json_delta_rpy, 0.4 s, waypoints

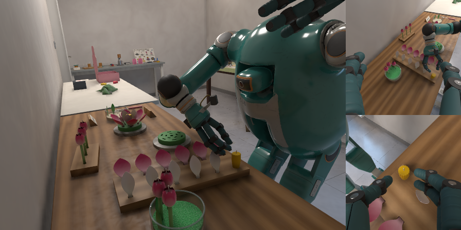R 341 107 868, -48 53 -70, 75 67 -1, 37, tips 0 -28 146, 12 26 147, -12 26 147. L 392 315 1175, 51 -70 -50, -84 -52 -13, 126, tips 0 75 145, 12 -74 147, -12 -74 147. Base. Camera 716 597 1159, -38 -87 -31, -91 42 -6

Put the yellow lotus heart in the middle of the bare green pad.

{"right": {"position": {"x": -15.2, "y": 20.1, "z": -33.3}, "rotation": {"roll": 0.0, "pitch": 0.0, "yaw": -0.1}, "thumb": {"thumb_x": 0.0, "thumb_y": 0.0, "thumb_z": 0.1}, "index": {"index_x": 0.0, "index_y": 0.4, "index_z": 0.1}, "middle": {"middle_x": 0.0, "middle_y": 0.4, "middle_z": 0.1}}, "left": {"position": {"x": 0.0, "y": -0.1, "z": 0.0}}, "base": {"forward": 0.0, "left": 0.3, "turn_left": 0.0}}
